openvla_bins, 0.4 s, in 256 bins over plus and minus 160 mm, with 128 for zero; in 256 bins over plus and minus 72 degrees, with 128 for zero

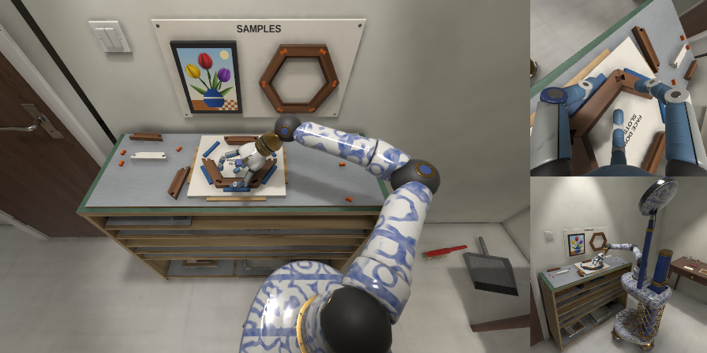R -113 -9 746, -70 48 53, -29 -87 40, 59, tips 0 -41 147, 30 17 146, -32 18 147. Base. Head 0 52. Camera 662, 0 -62 -78

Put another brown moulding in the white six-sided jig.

83 120 125 135 162 160 98 128 131 128 128 128 128 128 128 127 128 128 128 128 128
